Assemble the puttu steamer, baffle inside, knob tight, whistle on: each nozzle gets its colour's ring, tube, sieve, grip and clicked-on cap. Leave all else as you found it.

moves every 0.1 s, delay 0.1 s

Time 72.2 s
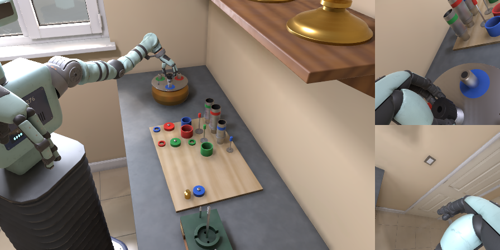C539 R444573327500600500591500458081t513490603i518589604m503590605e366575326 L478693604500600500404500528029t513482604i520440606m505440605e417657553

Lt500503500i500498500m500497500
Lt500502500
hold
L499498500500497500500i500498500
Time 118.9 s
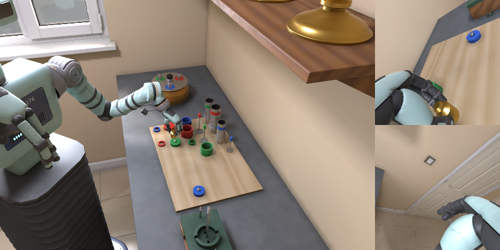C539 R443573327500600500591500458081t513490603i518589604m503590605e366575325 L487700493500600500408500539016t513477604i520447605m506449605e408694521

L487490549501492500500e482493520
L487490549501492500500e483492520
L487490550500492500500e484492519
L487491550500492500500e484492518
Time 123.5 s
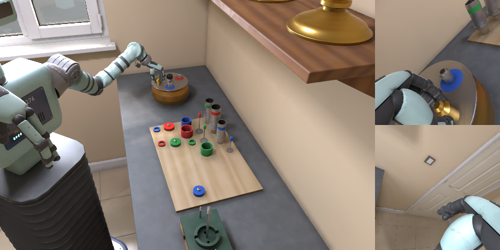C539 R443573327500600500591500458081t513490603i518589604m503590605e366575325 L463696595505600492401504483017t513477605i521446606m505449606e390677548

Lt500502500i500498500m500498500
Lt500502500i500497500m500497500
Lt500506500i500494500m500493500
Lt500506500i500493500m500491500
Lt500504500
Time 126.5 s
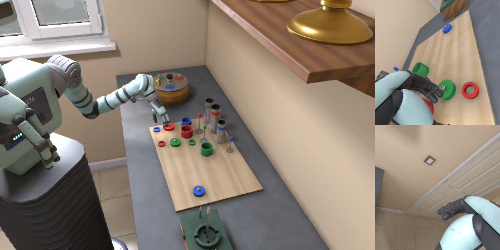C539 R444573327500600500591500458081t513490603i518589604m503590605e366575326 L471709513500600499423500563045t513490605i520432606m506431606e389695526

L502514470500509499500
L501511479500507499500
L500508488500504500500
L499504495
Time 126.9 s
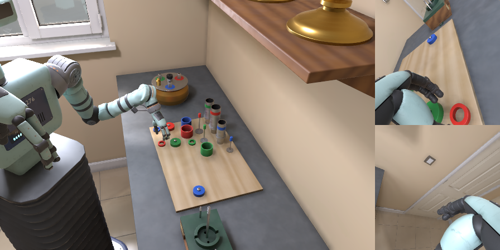C539 R443573327500600500591500458081t513490603i518589604m503590605e366575326 L472715501500600500431500573045t513490605i520432606m506431606e391698519

L499501499
hold
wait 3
L499499501
L499499502
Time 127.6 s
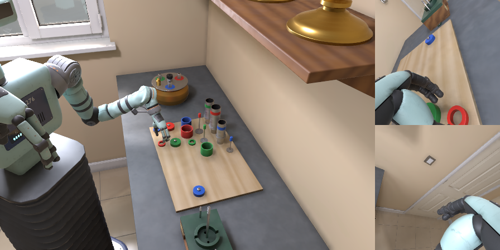C539 R443573327500600500591500458081t513490603i518589604m503590605e366575326 L472716500500600500432500573045t513490605i520432606m506431606e391698517

hold
hold
hold
L499502500
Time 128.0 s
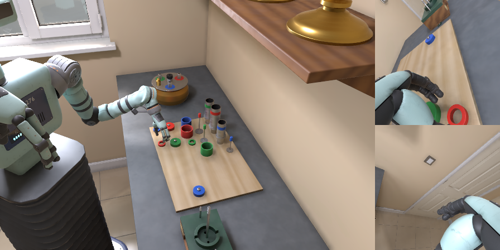C539 R443573327500600500591500458081t513490603i518589604m503590605e366575326 L472716501500600500431500573045t513490605i520432606m506431606e391698518

L499507500
L500513500e498504490
L500516500t500496500i500503500m500503500e498504487
L499513500t500493500i500505500m500506500
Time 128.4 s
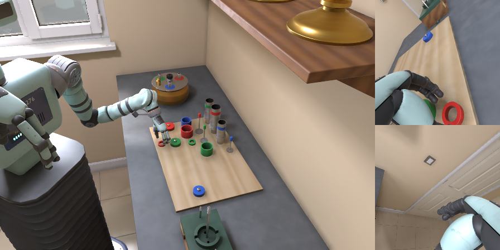C539 R443573327500600500591500458081t513490603i518589604m503590605e366575326 L473721501500600500432500573045t513490605i520432606m506431606e390699515

L499509500
Lt500495500i500506500m500506500
Lt500495500i500506500m500506500
Lt500495500i500506500m500506500
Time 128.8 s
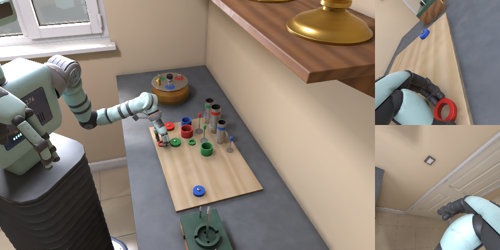C539 R443573327500600500591500458081t513490603i518589604m503590605e366575325 L473724501500600500432500573032t513483605i520438606m506438606e389700513

Lt500499499i500501499m500502499
Lt500495499i500502499m499503499
L499493501t501490498i500504499m499504498
L500485503t501487497i500505499m500505498
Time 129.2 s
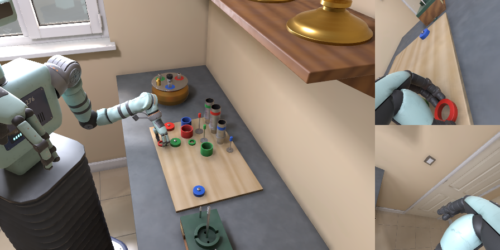C539 R443573327500600500591500458081t513490603i518589604m503590605e366575326 L472724501500600500431500573030t513483605i520440605m505440606e389700513

L501476512500496500500t501492499i500504500m500504499
L503469523500491500500i499504499e507493518
L504468534500488500500e507491521
L506470541500485500500t501492498e507489523
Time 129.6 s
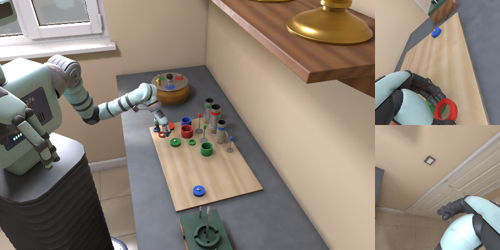C539 R443573327500600500591500458081t513490603i518589604m503590605e366575326 L474713508500600500425500566029t513482605i520440605m505440605e391697519

L507473545500483500500e506489523
L506476547500483500500e506489521
L506478548500483500500t500491498e506489519
L507479548500482499500t500490498i500505499e507488517
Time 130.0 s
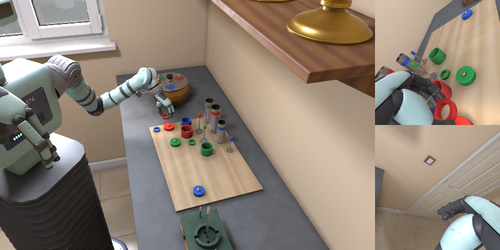C539 R443573327500600500591500458081t513490603i518589604m503590605e366575326 L477702528500600500411500546029t513482604i520440605m505440605e394692529

L507481548501482499500t501489498m500505498e508488516
L507482549501482500500e510488515
L507483550501481500500i499506499e512487514
L507484549501481500500e512487512
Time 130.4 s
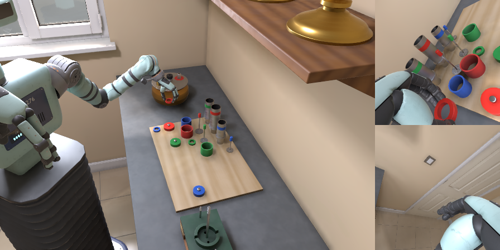C539 R443573327500600500591500458081t513490603i518589604m503590605e366575326 L481695550500600499402500519028t513481604i520440605m505440605e398687537

L506485549501482500500e513486512
L506486549501482500500e514485511
L507487549501481499500e515485511
L507488550501481500500e516483511
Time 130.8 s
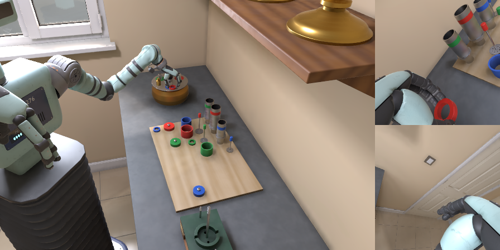C539 R444573327500600500591500458081t513490603i518589604m503590605e366575325 L484689572500600499400500491028t513482604i520441605m505440605e404680542

L507489549501482500500e517481511
L507490549502482500500e517479510
L506494549502481500500
L506497548502482500500
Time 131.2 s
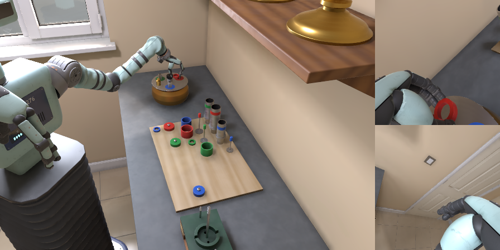C539 R444573327500600500591500458081t513490603i518589604m503590605e366575326 L488685594500600499407499464028t513482604i520441605m505440605e411671547

L505501543502484500500
L504506535501486500500
L503510523501491500500
L500511511502496500500
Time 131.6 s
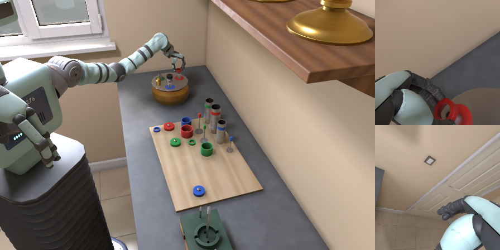C539 R444573327500600500591500458081t513490603i518589604m503590605e366575325 L491687611500600498417499444028t513482604i520441605m505440605e419660551

L499506504
Lt500492499i499504500m500503500
hold
Li499504499m500503499
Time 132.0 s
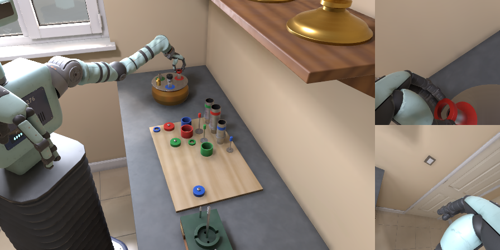C539 R444573327500600500591500458081t513490603i518589604m503590605e366575325 L491689613500600500418500442029t512482604i520440606m505440605e420659551

hold
hold
L499498499
L499498498
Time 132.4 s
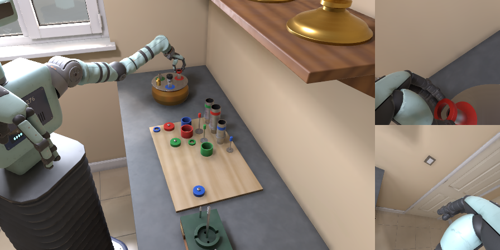C539 R444573327500600500591500458081t513490603i518589604m503590605e366575326 L491690613500600500418500442029t512482605i520441605m505440605e420659551

hold
hold
hold
L498500500
L498501500499500499500
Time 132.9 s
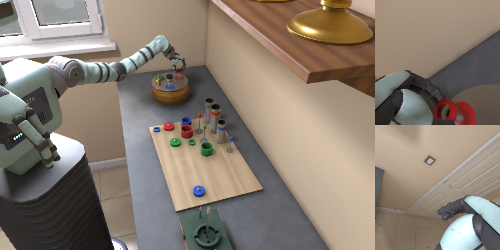C539 R444573327500600500591500458081t513490603i518589604m503590605e366575325 L491690613500600500418500443029t512482605i520441605m505440605e420659551

L498503499
L499504499
L499504499
L498506499
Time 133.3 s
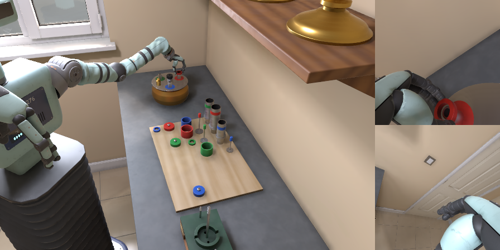C539 R444573327500600500591500458081t513490603i518589604m503590605e366575325 L491692613501600499418500443029t512482605i520440605m505440605e419660551

L498511500
L499514500
L499511499
L498506499
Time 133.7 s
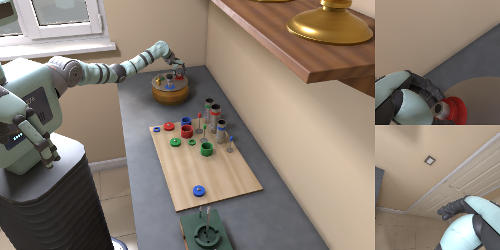C539 R444573327500600500591500458081t513490603i518589604m503590605e366575325 L491698613500600499418500443029t512482605i520440605m505440605e419661550

hold
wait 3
Lt501494499i500503500m500503500
Lt500498500i500501500m500501500
Lt500501500i500499500m500499500
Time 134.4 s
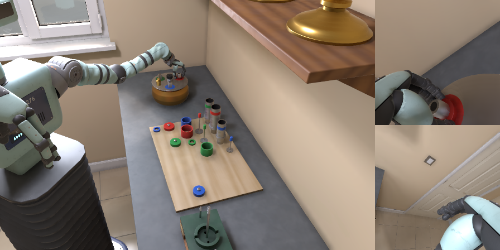C539 R444573327500600500591500458081t513490603i518589604m503590605e366575325 L491699613501600499418500443029t512482605i520440605m505440605e419662550

Lt500501500i500499500
Lt500502500i500498500m500498500
Lt500502500i500498500m500497500
Lt500506500i500494500m500494500
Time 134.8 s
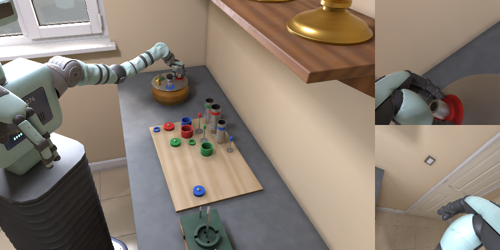C539 R444573327500600500591500458081t513490603i518589604m503590605e366575325 L491699613501600499418500443032t512483605i520439606m505438606e419662550

Lt500506500i500494500
Lt501505500
hold
hold
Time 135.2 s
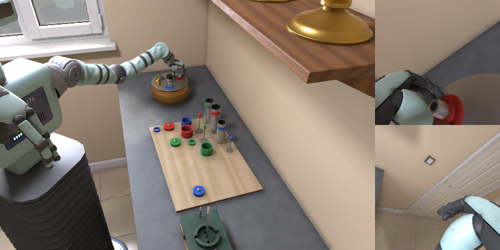C539 R444573327500600500591500458081t513490603i518589604m503590605e366575325 L491699613501600499418500443044t512489605i520432606m505432606e419662550

hold
L499497500
L499492500
L499486498
L501479495
L504474489500502500500
